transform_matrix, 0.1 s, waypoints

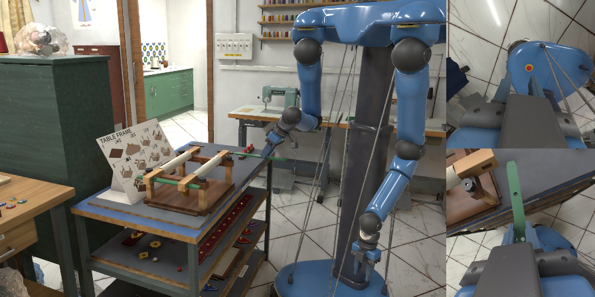R 260 -263 947, 18 -48 -86, -95 -31 -2, 23. L 175 213 567, 0 0 -100, 0 -100 0, 38. Base. Camera 1280 782 1436, -57 -76 -30, -80 60 0
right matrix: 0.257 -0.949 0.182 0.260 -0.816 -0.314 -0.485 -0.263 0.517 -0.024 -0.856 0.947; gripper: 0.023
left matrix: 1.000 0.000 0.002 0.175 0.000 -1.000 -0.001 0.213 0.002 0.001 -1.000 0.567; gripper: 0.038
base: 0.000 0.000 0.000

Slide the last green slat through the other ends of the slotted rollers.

right matrix: 0.378 -0.886 0.267 0.272 -0.734 -0.463 -0.498 -0.244 0.565 -0.008 -0.825 0.947; gripper: 0.001
left matrix: 1.000 0.000 0.001 0.175 0.000 -1.000 -0.001 0.213 0.001 0.001 -1.000 0.567
base: 0.000 0.000 0.001
